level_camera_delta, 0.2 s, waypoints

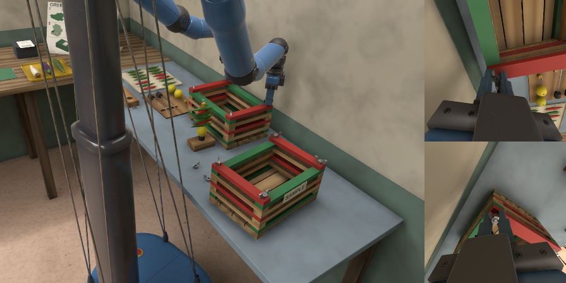R 276 674 1354, 0 100 0, -18 0 -98, 16. L 122 674 1577, 0 100 0, -98 0 -19, 16. Base. Camera 843, 4 55 84, 100 -7 0

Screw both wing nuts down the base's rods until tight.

R500500501500554500484 L499500499500536500534 B500500500
